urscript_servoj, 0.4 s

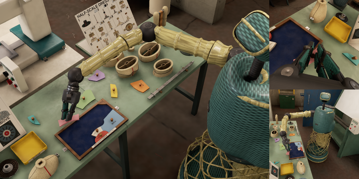R joints 91 23 81 72 120 46 -41, 935 101 843, 14 66 -73, 98 -21 1, 13. Torso joints 520. Camera 385 977 2176, 13 -64 -76, -99 -17 -2
servoj([1.5966, 0.3964, 1.4133, 1.2643, 2.0997, 0.8104, -0.7165])
rq_move(224)
set_torso([0.520])

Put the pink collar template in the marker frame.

servoj([1.4991, 0.2531, 1.5421, 1.0059, 2.2245, 1.1315, -1.1923])
rq_move(255)
